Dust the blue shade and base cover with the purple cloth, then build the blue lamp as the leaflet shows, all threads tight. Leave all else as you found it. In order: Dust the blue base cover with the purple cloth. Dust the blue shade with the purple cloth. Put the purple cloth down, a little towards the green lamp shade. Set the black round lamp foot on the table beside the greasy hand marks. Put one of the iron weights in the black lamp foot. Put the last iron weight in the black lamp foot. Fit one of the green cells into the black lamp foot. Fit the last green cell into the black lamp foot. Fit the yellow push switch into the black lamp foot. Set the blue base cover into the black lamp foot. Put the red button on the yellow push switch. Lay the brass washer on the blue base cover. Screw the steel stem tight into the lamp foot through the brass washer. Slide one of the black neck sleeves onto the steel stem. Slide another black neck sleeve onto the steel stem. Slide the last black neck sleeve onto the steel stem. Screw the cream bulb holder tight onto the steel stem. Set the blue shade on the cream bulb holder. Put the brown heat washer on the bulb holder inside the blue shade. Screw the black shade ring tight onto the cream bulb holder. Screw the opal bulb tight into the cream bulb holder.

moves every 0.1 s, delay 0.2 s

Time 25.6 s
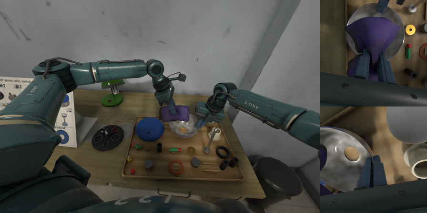C540 R545617351476597506595524479003e585550280 L518599357541591490477499403015e424544337 E528540

L508534498e508514501
L506532499e509513501
L503526500
L501520500
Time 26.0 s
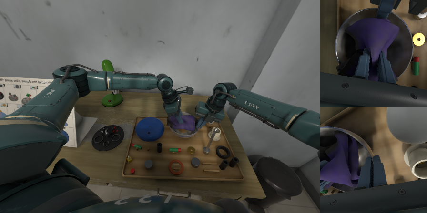C540 R545617351476597506595524479003e586550280 L525613355541591491478500403015e432549339 E528540

L499511500
hold
hold
hold
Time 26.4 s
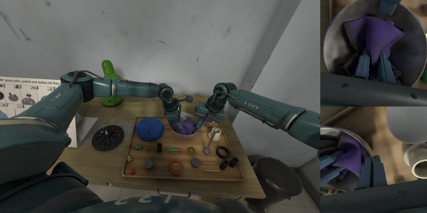C540 R545617351476597505595524479003e585550280 L526622355542590491478501403015e433553339 E528540

L498502501
L494502507499500501500
L491502514
L501502517
L513503515
L514505501
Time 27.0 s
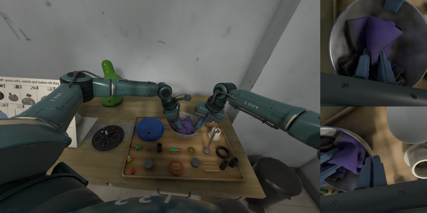C540 R544617352476597506595525479003e585550280 L525622358542590490478500403015e433553339 E528540

L508505485501500501500
L499502475
L492500473
L486498478
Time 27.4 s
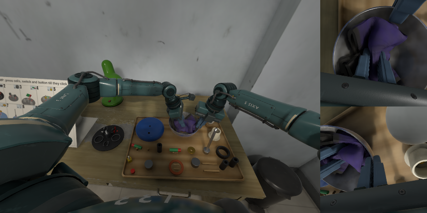C540 R545617352476597506595525478003e586550280 L530622358541591491478500402015e438554340 E528540

L483498487
L487503504
L493508520
L501506527
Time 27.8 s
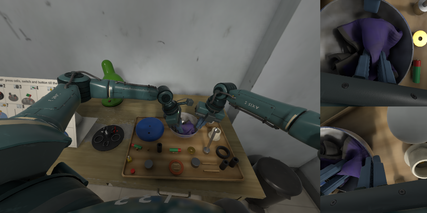C540 R545617351476597505595524480003e586550280 L524621349541591491478500402015e430553338 E528540

L507503527
L514503519
L517503509
L512504494
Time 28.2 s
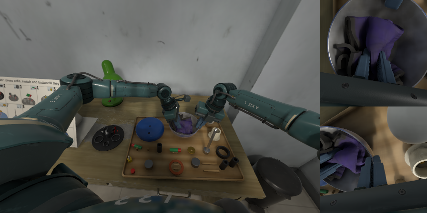C540 R545617352476597506595525479003e585551280 L525623359542590490478499403015e433555339 E528540

L504504481
L496501473
L490499473
L485499484
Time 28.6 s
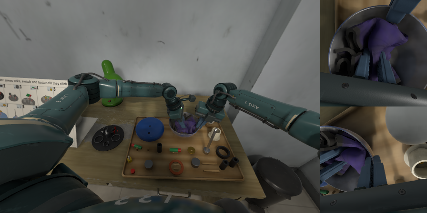C540 R545617351476597506595524479003e586550280 L529623357541591491478501402015e437555340 E528540

L483501498
L490505512
L498508523
L506505528
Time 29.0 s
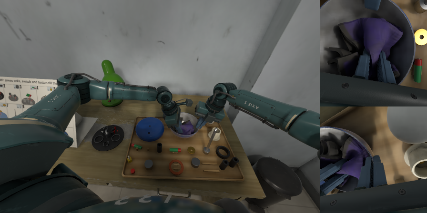C540 R545617351476597505595525480003e585550280 L524622350541591491478500402015e430554338 E528540

L510503526
L515505513
L516505499
L509504485
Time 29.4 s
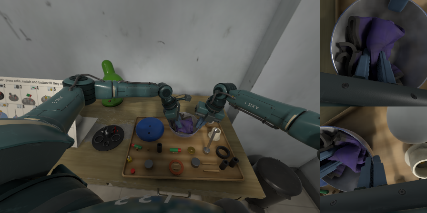C540 R545617352476597506594525478003e585551280 L526623360542590490477499403015e435556339 E528540

L500503476
L491499473
L487498476
L486501492
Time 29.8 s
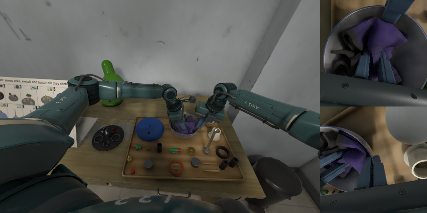C540 R545617351476597506595525479003e586550280 L529623355541591491478501402015e436556339 E528540

L486505508
L493507520
L501507527
L509504527
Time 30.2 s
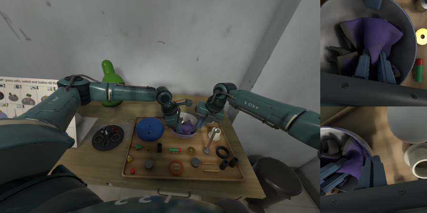C540 R545617351476597505595524480003e585550280 L524623351542590491478500402015e430556338 E528540

L514503522
L515505506
L512506490
R499500498499498501505 L503504479
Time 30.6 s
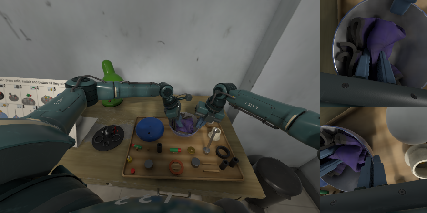C540 R545617352476597507594525478003e586550280 L527623361541590490477499403015e436557339 E528540

L495501473
L487499475
R499500500500500500500 L484498482
L487503500
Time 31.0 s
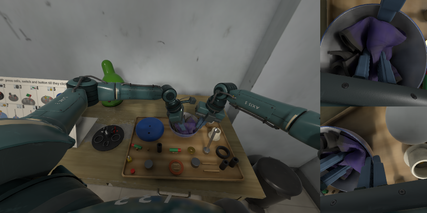C540 R545617352476597506595525479003e586551280 L529623353541591491478501402015e435557339 E528540

L491508517
L498507526
L503505527
L503505518
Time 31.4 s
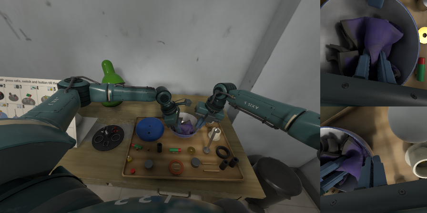C540 R544617351476597505595525479003e585551280 L524623352542590491478500402015e430557338 E528540

L500506508
hold
hold
hold
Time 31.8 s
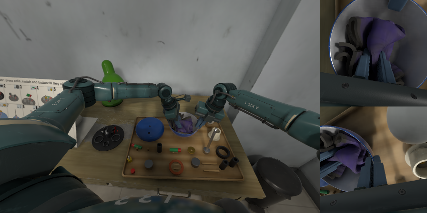C540 R545617352476597506594525478003e585551280 L525623359542590490478500403015e433558338 E528540

L505505507
L514503511
L515504503
L510506488
L501503477
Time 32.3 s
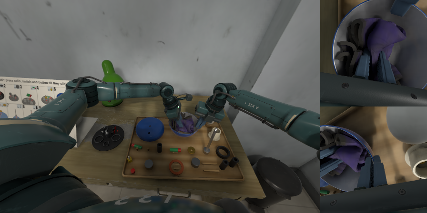C540 R545617352476597506594525478003e586551280 L528623361541591490478500403015e437558339 E528540

L494500472
L488500477
L483500487
L485503502
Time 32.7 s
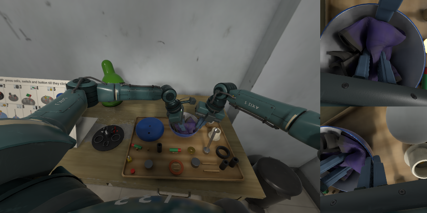C540 R545617351476597506595525479003e585550280 L529623352541591491478500402015e434558338 E528540

L493507518
L500508526
L506505529
L513504521
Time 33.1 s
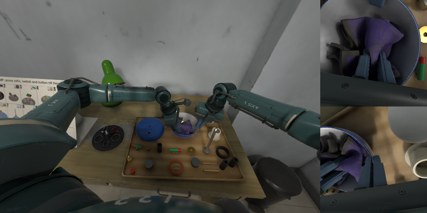C540 R544617351476597505595525479003e585551280 L524623353542590491478500402015e430558337 E528540

L517505509
L514505496
L506504483
L497501474
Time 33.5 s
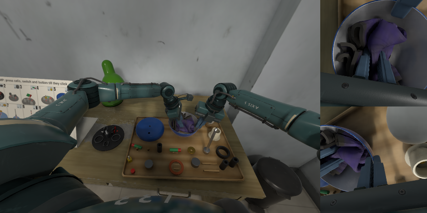C540 R545617352476597506594525478003e585551280 L529623360541591490478500403015e437559339 E528540

L490499472
L487500483
R500500500 L484502498
L488506510
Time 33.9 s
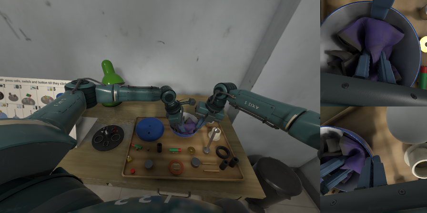C540 R545617351476597505595525479003e585550280 L528623351541591491478500402015e433559338 E528540

L495508519
L498508517
hold
L498507503
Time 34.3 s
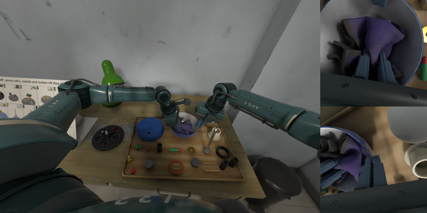C540 R545617351476597505595525479003e585551280 L524623354542590490478500402015e430559337 E528540

hold
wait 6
R501500501500500500523
hold
hold
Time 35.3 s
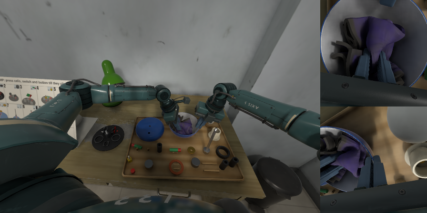C540 R544617352476597505595525479003e585551280 L524623355542590491478500403015e430559337 E528540

hold
hold
hold
hold
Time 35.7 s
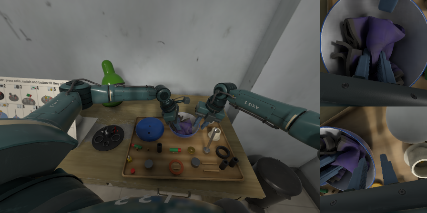C540 R545617352476597506595525479026e586551280 L524623356542590491478500403015e430559338 E528540

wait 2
R500492501 L498498502
R500478500 L499483502
R508470490500501499500 L501463501
R522470475499503498500 L502446500
R533473465498504498500e541477473 L501440500e497474503
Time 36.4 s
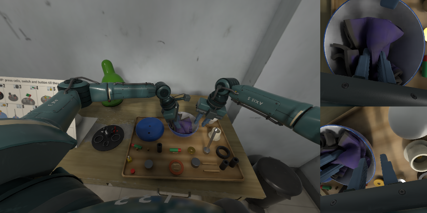C540 R545610351476597506595525479026e586548280 L523618355541591491478500402015e430558337 E528540

R536475460498505497500 L501442500e500475503
R537475458498505497500 L496458508498493502500e501480502
R538475457497505497500 L488480519496483506500
R537476458497505497500 L483496528495476508500
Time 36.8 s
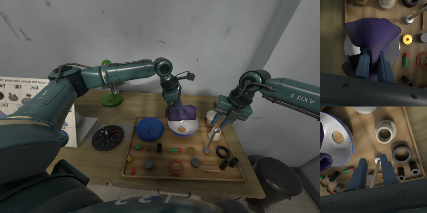C540 R559598335481598506594520472026e603538269 L523593357541591491480500402015e429548339 E528540

R537475458498505497500 L481501531495472508500
R538475457498505497500 L480502531496470507500
R538476457497505496500 L480501531498471507500
R538475458497505496500 L480501531498471506500
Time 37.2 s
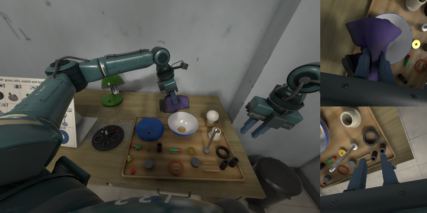C540 R576586317485599505592515464026e617531251 L516591369532595498517492402015e429544339 E528540

R538475458498505497500e514491453 L481501530498470506500
R538475458498505497500e511492452 L481501531499470505500
R538475458498505496500 L481501531501470504500
R537475458498505496500 L480501531502470503500e505494501
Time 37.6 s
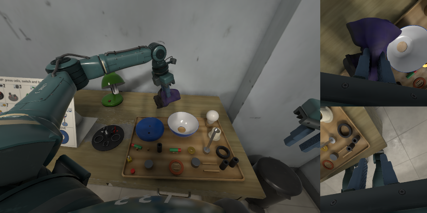C540 R593575298491600503590509457026e625527230 L507592382521597507559493419015e431542339 E528540

R538475458498505497500 L480501531502470503500
R536477461498504497500 L481503530502470502500
R533478464499504497500 L481508531503469502500
R525484473499503498500 L482522528504473501500
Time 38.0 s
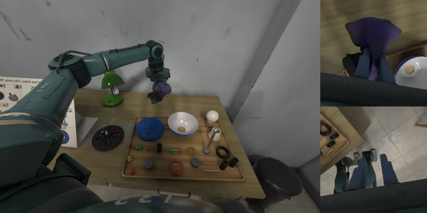C540 R609564280496600502587504450026e628527210 L498592396511598517588498453015e433540340 E528540

R514491485499502498500 L487539520504480500500
R508495492 L491552512502488500500e508519502
R507496493499501499500 L496555505501495500500
R505497494 L500546501
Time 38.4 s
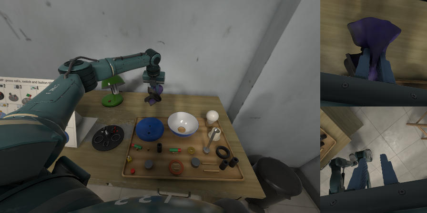C540 R618558270500600501585501447026e627529200 L491605407502597523599501486014e437544341 E528540

L500533500
L500518500
R500500500
hold
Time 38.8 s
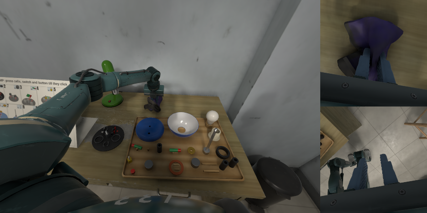C540 R619557268500600500584500446026e627529198 L491623408502597524599501488014e440553340 E528540

hold
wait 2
L499501500499498500540
L499501500499498500540
L500501500500499500540
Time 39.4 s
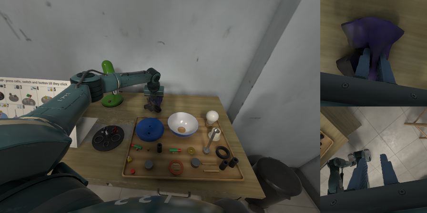C540 R619557268500600500584500446026e627529198 L491624408502597524599501488014e440554340 E528540

L500501500500500501540
L500501500500500501540
L500500500500500500539
hold
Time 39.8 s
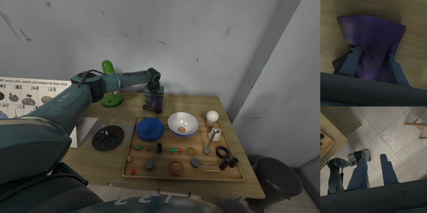C540 R619557268500600500584500446026e627529198 L491624407501597524599502489051e440554340 E528540

L500500500
hold
hold
L500499500
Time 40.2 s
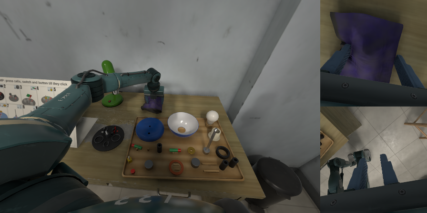C540 R619557268500600500584500446026e627529198 L491624407501597524599501489085e440554340 E528540

L500489500
L500476500
L496466491499500500500
L490461479497500500500e472479496
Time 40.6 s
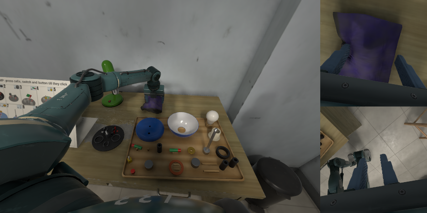C540 R619557268500600500584500446026e627529198 L491621407501597524599501489085e440553340 E528540

R500500500 L483459470496500500500e466477494
L480459463495500500500
L479459460495500500500
L478459459494500501500
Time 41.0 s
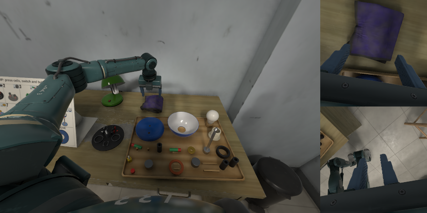C540 R620557268500600500584500446026e627529198 L485603397501598520599501489085e429544339 E528540

L478458459494500501500
L479459460494500500500
L479459460494500500500
L479459460494500501500
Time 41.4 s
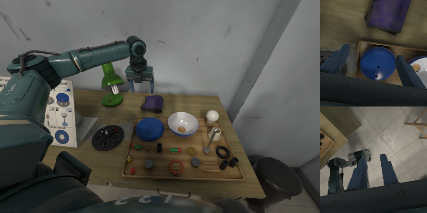C540 R620557268500600500584500446026e627529198 L476584380501599513599501489085e414538333 E528540

L479460460494500501500e482488486
L479460461494500501500
L483468468495500500500
L488478477496500500500
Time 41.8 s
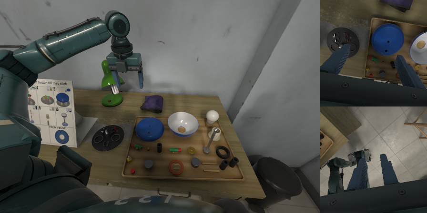C540 R620557268500600500584500446026e627529198 L466566362500600505599501489085e404534326 E528540

L492485485497500501500
L495490491498500501500
L497495495
hold
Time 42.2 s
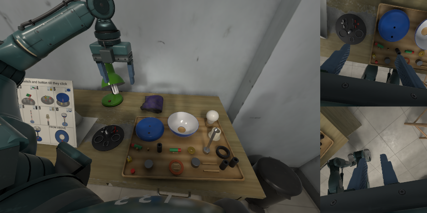C540 R620557268500600500584500446026e627529198 L462557353499600500599501489085e400532322 E528540

hold
hold
B499502502
B498507505
B495512509
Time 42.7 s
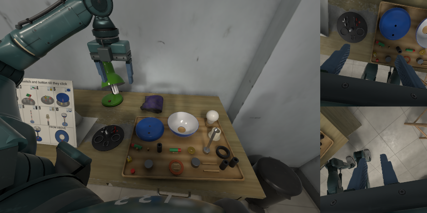C540 R619557268500600500584500446026e627529198 L461556352499600500599501489085e400532322 E528540

B493517513
B491522517
B490527521
B489530523
